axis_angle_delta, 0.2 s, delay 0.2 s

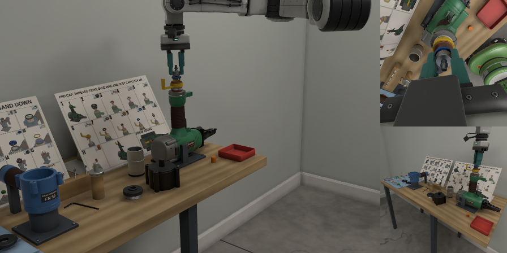R 906 90 318, 0 0 -100, -47 -88 0, 26. Camera -342 912 555, 79 -55 -28, -58 -81 -3

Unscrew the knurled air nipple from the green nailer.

position: -0.1 0.0 0.0; rotation: 0.00 0.00 1.00 50.3; gripper: 0.0
